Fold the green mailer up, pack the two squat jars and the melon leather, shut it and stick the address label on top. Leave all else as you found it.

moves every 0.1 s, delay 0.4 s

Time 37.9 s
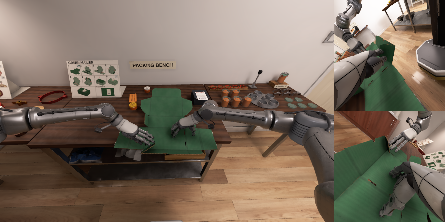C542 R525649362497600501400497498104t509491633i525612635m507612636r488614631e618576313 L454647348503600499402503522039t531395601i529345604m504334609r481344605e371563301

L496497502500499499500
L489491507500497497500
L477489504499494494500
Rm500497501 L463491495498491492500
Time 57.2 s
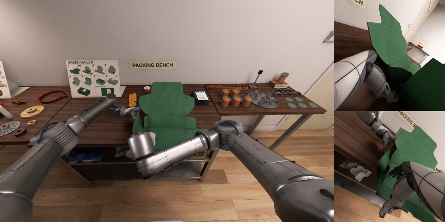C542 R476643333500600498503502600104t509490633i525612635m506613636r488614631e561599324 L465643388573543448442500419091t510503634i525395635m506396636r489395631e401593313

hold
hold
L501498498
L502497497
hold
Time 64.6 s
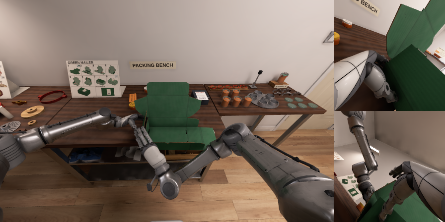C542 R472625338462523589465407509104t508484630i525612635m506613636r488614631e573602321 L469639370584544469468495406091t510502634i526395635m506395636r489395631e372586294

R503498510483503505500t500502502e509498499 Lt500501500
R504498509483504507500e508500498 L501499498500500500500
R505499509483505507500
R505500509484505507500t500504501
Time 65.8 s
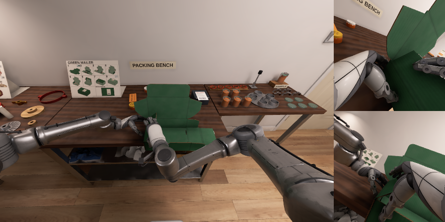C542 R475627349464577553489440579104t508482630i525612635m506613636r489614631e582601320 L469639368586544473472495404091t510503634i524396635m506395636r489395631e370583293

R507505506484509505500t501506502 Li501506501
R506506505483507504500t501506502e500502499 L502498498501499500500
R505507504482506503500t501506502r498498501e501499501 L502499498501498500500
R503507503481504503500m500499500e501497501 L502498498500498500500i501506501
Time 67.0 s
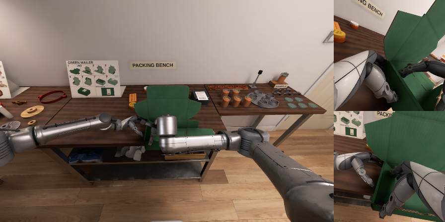C542 R479636352457590494516514598104t509489632i525615634m506612635r489613632e584603318 L470639368587544477477495403092t510503634i524395635m506395636r489395631e369580293

R496504499493492508500t501511503 L502497500496501501500
R496504499494491506500i501496501 Li500505501
R495505499495491504500i502496501e501493504
R496506496497493502500
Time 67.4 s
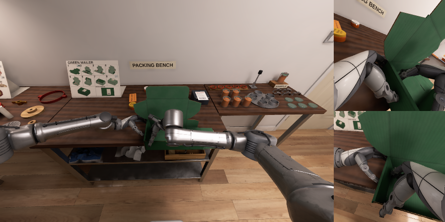C542 R477638351446580474502532595104t509490633i524613635m506612635r489614632e589604316 L470638368587543476477491403091t510503634i526396636m506395635r489395631e369578294

R497507495498495501500 Lt500499500m501501499
R498508495497498501500i504496501 Li499504501m500501500
R499507496497500500500i504495501 Lt501497501
Rt501509502 Lt501496500i499504500
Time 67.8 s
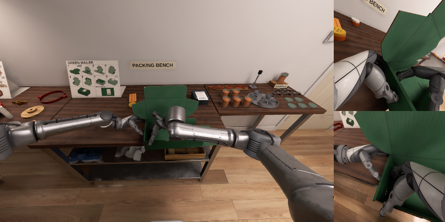C542 R475639350444574462489539591104t509491633i523613634m507612635r489614632e591603316 L470638369586543474477488403092t510504633i526396636m506395635r489395631e370576296

Ri503493502r497499500 Lt501496501
Rt501508502i502491503r496498500 Lt501495501i499503500
Ri502489503
Rt499493498i501498501 L501499499
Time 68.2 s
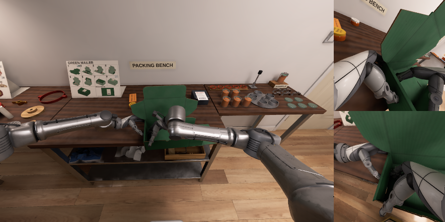C542 R476639350444572459490542590104t509492634i525613634m507613635r491614631e591603316 L470638369586543474477488403093t510505633i525397636m506395635r489395631e370576296

Rt498487495i500505498r495499501 Lt501494501
R498506496t498481491i501508497r493500502
Rt498486492i502510496r492499502 Lt501494501
R499505496498499501500t500495497r491499502 Li500503501
Rt501507504i503500500r491500501 Lm501500500
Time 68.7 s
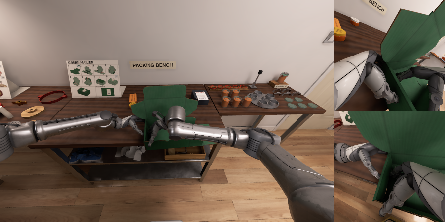C542 R476639350444573460490542590104t509491633i524611635m507612635r491613631e591603316 L470638368586543474477488403092t510504633i525396635m506395635r489395631e370576296

Rt501511505i503492503r491500501 Li501504501
Rt501509504i503492503r492501500
Rt500504501i503492503r492502499 Lm500501500
R499507496t500502501i503492503r493503498
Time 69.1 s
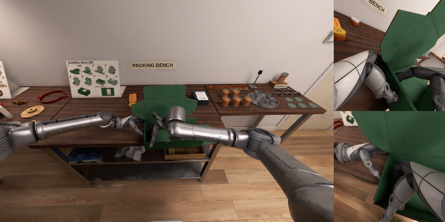C542 R476639350444573460489541590104t507475626i524620631m507612635r488613632e591603316 L470638368586543474477488404092t510503634i524395635m506395635r489395631e370576296

Rt501507503i504492503r493505497
Rt502513504r494506497 Lt501494501
Rt501510503i503491503r494507498 Lm500502500
Rt501509502r495508499
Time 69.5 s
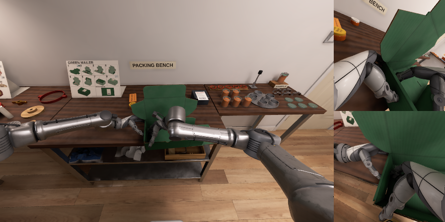C542 R476639350444573461489541591104t508484630i525618632m507613635r488612632e591603316 L470638368586543474477488404092t510503634i525395636m507395635r489395631e370576296

Ri502490503r497504501
L502498500499499500500t500497501i501502501m500499500r500498500
L500497499494497500500t500498501i501501501
L497495499489496500500i501501500m500498500r500498500
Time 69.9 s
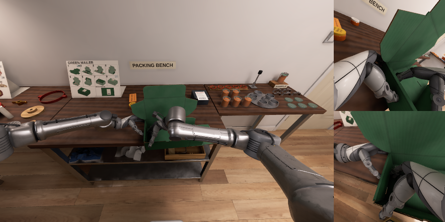C542 R476639350444572460490542590104t509488632i525617633m507612635r488613630e591603316 L469638368586543474477488404091t510503634i525395636m507395635r489395631e370576296

L496493498487495500500i500501500
Rt499493498i499503499r500501500 L495493499487495501500t500499500m499500500
Rt500501501i498505498 L496494501488496501500
Rt501505502i496506498r498502499 L499495503489498501500t500501500m499502500
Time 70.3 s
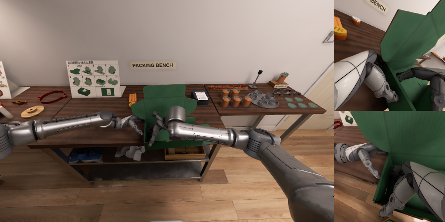C542 R476639350444573460490542590104t509490632i525612634m507613635r489613631e591603316 L469638368587543474478484404093t510503634i525394636m507394635r489393631e370574296

Rt501506502i497504499r495504499 L501496503489500501500i499502500m500503500
Rt501506501i499499501r493505499 L502496503489499501500t500501500r500503500
Ri502497501r491505500 L503496504488496502500e512482514
L504496504489494504500t500502499m500504500r500504501e515473517
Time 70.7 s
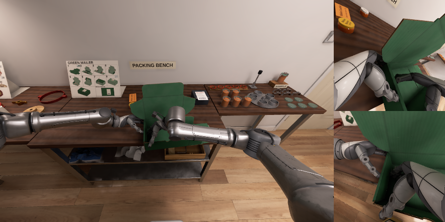C542 R475640349444573460490542590104t508485631i524613634m507613635r491612631e591603316 L467635368588538472485467407095t510503634i526393635m506391635r489391631e370565299

L505497502493493505500i500499500r499505501e515469516
L505498499499494505500i500498500
Rt500497500i504498501r499502500 L504498496508495504500m500502501r499505501
Rt501505502i506497501r498503499 L502498494514497503500
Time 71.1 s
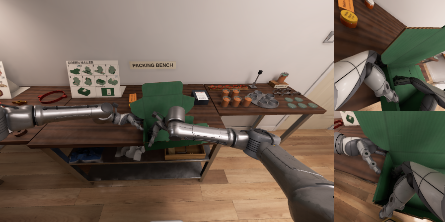C542 R475640349444572459489542590104t509489632i522616633m507612635r490612631e591603316 L468634370589534469488452413094t510504634i525395635m507391635r489390630e373560303

Rt501505502i507496502r497504499 L501501495511498502500m500501501r500506501
Rt501506501r494505498 L501505497
Rt501506501i502497501r492506498 L501508498501500500500
Ri498498500r490506499 L501511498t500499501r500504501
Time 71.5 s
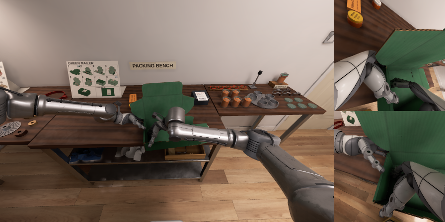C542 R475640349444572460489541590104t509489632i523615634m507612635r490612632e591603316 L469634371589539476498450413096t510505633i525393635m506394635r488390631e378548308

L500512498m500499500
L499513497t501496501
Rt499493498i498508497r499500501 L499512497t501494501r500502501
Rt500501501i497508497 L498511496t501492502r500501501
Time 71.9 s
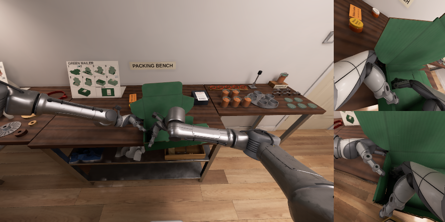C542 R475641349444572459489542590104t509490632i528612635m507612635r491613630e590603316 L469635370589542482501459409097t509507633i525393635m507394636r489393631e380545310

Rt501505502i496508497r498500501 L498510496t501491502
Rt500501500i500508497r495501501 Lt501489503r499501500
Rt501505501r492503500 Lt502488503r499500500
Rt501505501i503504498r490503500 Lt502487503
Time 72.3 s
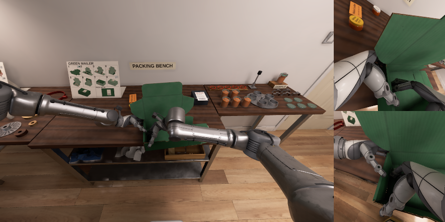C541 R475640350444572459488541590104t509490632i525608636m507612635r489613631e590604316 L470637371589542482502457410101t509510632i525393635m507393636r489394632e380547311

Rt501505502r490504499 Lt502487503r499500500
Rt501505502r489505498 Lt502486503
Rt501505502 Lt502486503r500501499
Rr490505498 Lt502485502
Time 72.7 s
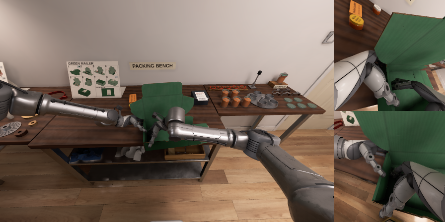C541 R475640350444572460489542590104t509489632i523615634m507612635r491612632e590604316 L470637371589542481502456410101t509510633i525393635m507393636r489393632e380546311

hold
Lt502485502
Lt502485503
Lt502484503
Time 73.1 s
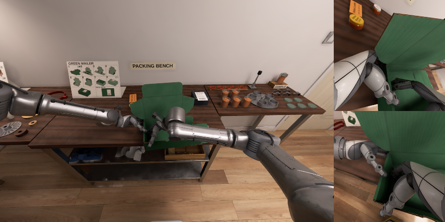C541 R475640350444572459488541590104t509490633i525612635m507612635r488614631e590604317 L470637371589541481501456410099t509509633i525393635m507393636r488392632e380546311

hold
Lt502484503r499501501
Rt500498499i501500500m500499500r501497501 Lt502486502i500501500r500503501
R504504499t500502501i500496501m500495501r501493501 L498505498505501500500t501491501i500505500m500503499r500502501
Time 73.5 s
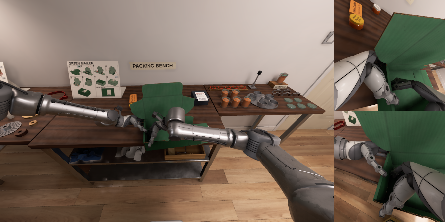C541 R475640350444572459487542590104t509491633i524612635m507612635r488614630e590604317 L470637371589541481501456410098t509507633i525393635m507393636r489392631e380547311

R508500499i500493501m500492501r501490501 L498501498507501500500t501493500i500505500m500504499r500501500
R507495498502501497500i500492500m500489500r499488501 L498499498m500504500
R503492497507501495500i500496499m500489500r500489500 L499499498t501484502i500506501r500502500
R500491497510501494500m500489500r500489500 L499499498t501469501i499514501m500508500r500504501
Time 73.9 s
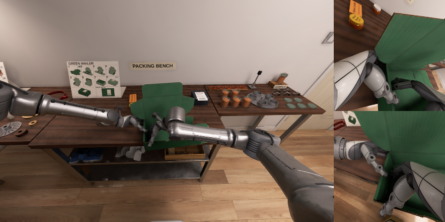C541 R475640350444572459487542590104t509490633i525612635m507612635r488614630e590604317 L470637371589542481501456410098t509507633i525393635m507393636r489392631e380547311

R500491497511501494500i500497499m500490500r500489500 L499498499t502460500i499519501m500511500r500506501
R508484498508500496500i500493499m500489500r500489500 L500498499t501472500i499513501m500508500
R519474498i500491500m500489500r500489500 L501496498502501500500t500486497i500513498m500512499r500502500
R522470500500496499500i500491500m500489500r500495500 L502491500503501500500t499495497i500513497m500514499
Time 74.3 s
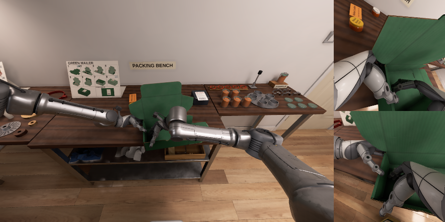C542 R477639349446575462490539592093t509492634i524601637m507601635r489601632e592602316 L469636370589542482502459409091t510504633i525399636m506396635r489392631e380544310

R518474501500490498500i500490500m500495500r500495500 L501485504504500500500t499499498i501511498m500514499
R513482503499485497500i500490500m500496500r500496500 L485486502504499500500t498514501i501496500m500503500r500517499
R511488504499482497500t500511502i500497499m500496499 L463492496504498500500t497519502i501489501m500495501r500514499
R507493503499486498500t500501500i500499500m500499500r500499500 L465497494503498500500t497519502i500486501m500490501r500507499
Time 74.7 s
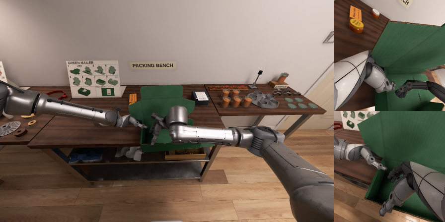C542 R483630348451582471493529595081t509492634i524593636m507586636r489585631e597596317 L469635370589543483501461408040t515470633i524417636m506409635r489398632e380544309

R502497500500493499500t500502500i500498500 L483499496t498514500i500488500m500489500r500494500
Rt500501499i500496500m500501500 Lt498511500i500489500m500489500r500490500
Rt501507499 Lt498511500i500489500m500489500r500489500
Rt502509500 Lt499508500
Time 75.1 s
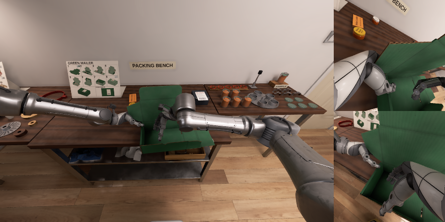C542 R488624349460584462476530592071t509494634i524583636m507580636r489581631e599588319 L462631370589544486502466406046t514479634i525418635m506416635r489410631e373543303

Rt501509500
R500499499t501509500
Rt502510500
R501499499500499500500t502511500 L500499499
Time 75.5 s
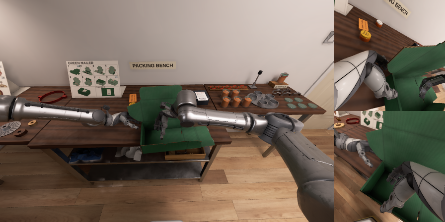C542 R489623350463584460471531591065t510500634i524581635m507580635r489581631e600586320 L458631370589544487503467406077t511496634i525402635m506402635r489401631e370544300

R504497500500493499500t500504500i500498500m500499500 L490500498502504501500
R506494502500486497500t501520497i500489498m500494499 L477501498505509503500
R507492503500482497500t500502500i501500500m500501500 L468503498507513504500
R508491504500481497500t500503500m500502500 L468503498508516504500e484551472
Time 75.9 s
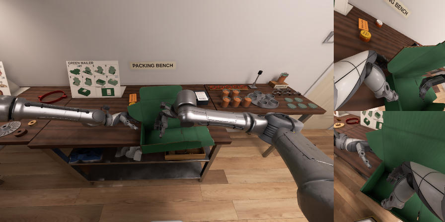C542 R489623350463584460471531591053t512511634i524580635m507580635r489581631e600586320 L458631370589544487503467406085t510500634i525399636m506399635r489398631e371545300

R513492504501482497500 L472503498508517504500
R517493504502482498500t500499500 L477501499508517504500
R523496504506482499500 L478502498507517504500
R527498503509483500500 L478501498507517504500
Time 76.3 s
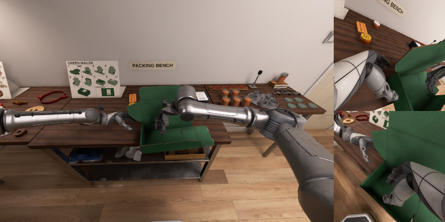C542 R491622350473585454457532584033t515526633i525574634m507577635r489581631e600581322 L450632369585548480493473404085t510500634i525399636m506399635r489397631e362559289

R531498502510484501500 L485497493508514506500
R531498502510484501500 L495491487509510509500
R532499502510484501500 L506485480510505513500
R532499503511484501500 L514481476511501515500
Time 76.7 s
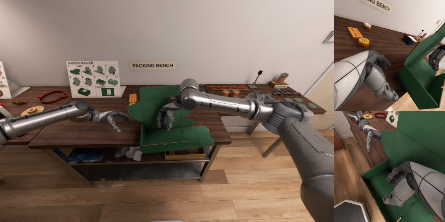C542 R498619352489587453437530571042t514521634i525580635m507580635r489581631e603574322 L438634368575556466471482406085t510500634i525399636m506399635r489397631e361570285

R531499502511483501500 L518479473512500515500
R531499502510483501500 L518479473512501514500
R531499503510484501500 L519480473512501514500
R532499504510484501500 L521481473512501514500
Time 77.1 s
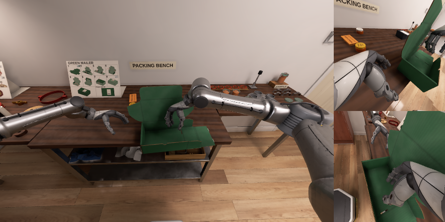C542 R511619354497594465421519558043t514521634i525580635m507580635r489581631e612572317 L434632363561570463458489410085t510500634i525399636m506398635r489397631e359566282

R532499503510484500500 L530487481511500513500
R532501503510484500500 L539495493509499513500
R536509510507487500500 L548502503507499513500e523528542
R541519518504490500500e509501490 L553505508507499512500
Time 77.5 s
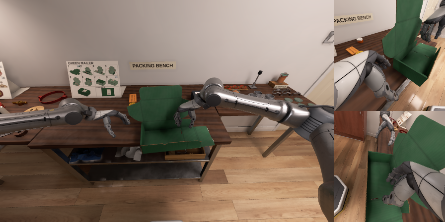C542 R524619357502598480409510539043t514521634i525580635m507580635r489581631e621571311 L440624353544587476460495409085t510500634i525399636m506399635r489397631e354551276

R543524520502492500500 L556507510506499512500
R543524520502492500500 L556506509506499513500
R544524519503492499500 L555507507506499513500
R542523521503492499500 L552508507506499512500
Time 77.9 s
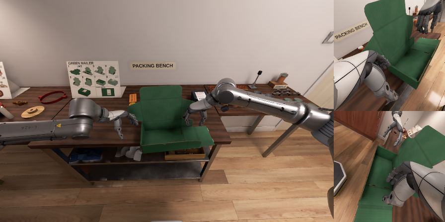C541 R539620361504600494402505519043t514521634i525580635m507580635r489581631e629569305 L455621350525596489461500408085t510500634i525399636m506399635r489397631e358558284

R525518528502495499500 L534522507504499508500e541520528
R505513537 L512538507e520525508
R493510543 L498546506501500500500e505530495
R490510543501500497500 L495545505e503530492
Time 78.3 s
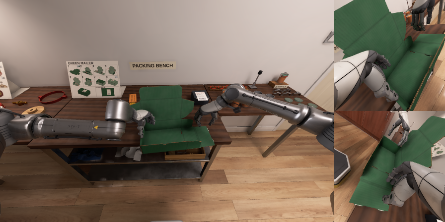C542 R557631369504600498400504507043t514521634i525580635m507580635r489581631e631572301 L477625354507600497462500407085t510500634i525399636m506399635r489397631e378569306

R493512536 L497535503e503522494
R496515526 L498524500
R498519513r500499500 L500516499
R498522501 L499512499
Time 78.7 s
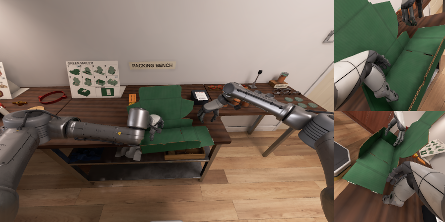C542 R562639387505600499400505503043t514521634i525580635m507580635r489581631e617577312 L486641357500600501463501407085t510500634i525399636m506398635r489397631e390581312

R499515495 L499510498
R500506493 Lt500499500m500498501
R502500488500502500500 L498509498500502500500
R504500481500504500500 L498508498500503499500t500498500m501498501
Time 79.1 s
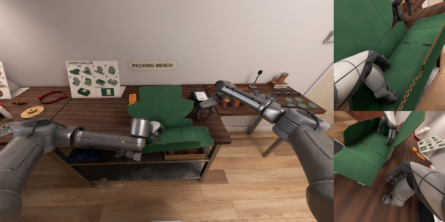C542 R561647396506600500400506503043t514521634i525580635m507580635r489581631e609581317 L486650358500600501463501407086t510501634i525399636m506399635r489398631e391586311

R506499479500505500500e522497485 L497508498500505499500
R506499480500506500500i499501500 L497507498499506500500
R505499483500506500500 L497508498499506500500t500497500m502498501
R504500486499505500500 L498507498500506499500
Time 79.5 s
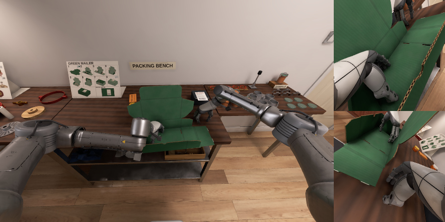C542 R562650393507600500400507504043t514521634i525580635m507580635r489581631e612582315 L486650359500600501462501408086t510501634i525399636m505399635r489398631e391586311

R502500491i501500500 Lt500497501
R500499497 L497508499499502500500
R499493505 Lt501496501
R499487511500500501500 L497509499
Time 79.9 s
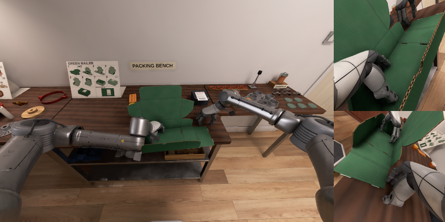C542 R564649385507600500401507513043t514521634i524581635m507580635r489581631e622581307 L486650359500600501455501411086t510501633i525399636m506398635r489398631e389584311

R497487512501500507500 Lm501498502
R495490508502500513500
R495493506503500517500 L498510499t501495501
R494494505503500518500
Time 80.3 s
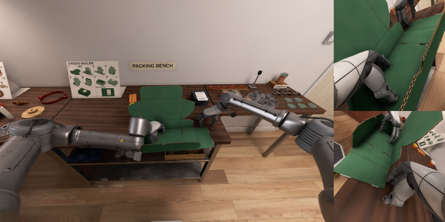C541 R565649384507600499401507515043t514521634i525581635m507580635r489581631e623580307 L486650359500600501453501412087t510501634i525399636m507398635r489398631e389584311

R490496504503500517500
R485497502502500515500
R478498499502500512500 Lt501494501m501497501r499499500
R472500497502500510500e494512500
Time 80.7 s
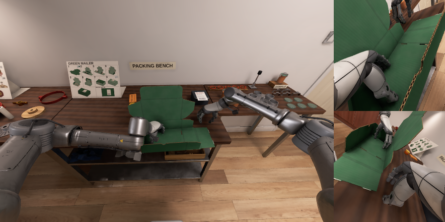C541 R563644388490600501402490515043t514521634i525580635m507580635r489581631e622583307 L486650359500600502453502412087t510501634i525399636m507399635r489398631e389584311

R469501496501500509500 Lt501493501r499498500
R470501496501500508500
R480500498501500505500
Lm501497501
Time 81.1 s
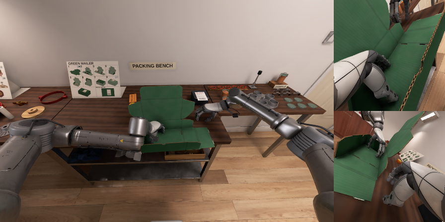C541 R556643389469595505406468514043t514521634i525580635m507580635r489580631e620589305 L486650359500600502453502412087t510501634i525399636m507399635r489398631e389584311

R499500500500500501500 Lt501493500
R500500499
Lt501492500
Re495509499
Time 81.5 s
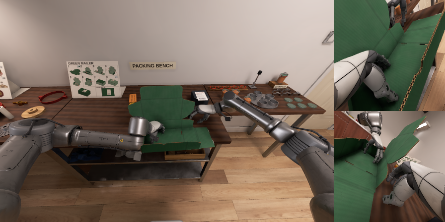C541 R544643388459591506410458513043t514521634i525580635m507580635r489580631e618594305 L486650359500600502453502412086t510501634i525399636m506398635r489398631e389584311

Re490520496 Lt501492501
R499500500e486526495
Re483527495 Lt501492501
Re481527495
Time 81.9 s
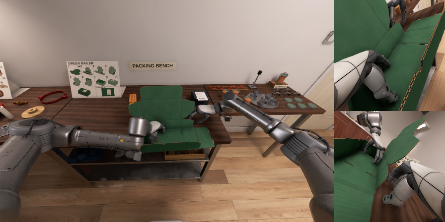C541 R544643388458590506411457513043t514521634i525580635m507580635r489580631e618594305 L486650359500600502453502412086t510501633i525399636m506398635r489397631e389584311

Re485519497 Lt501491501
hold
hold
hold
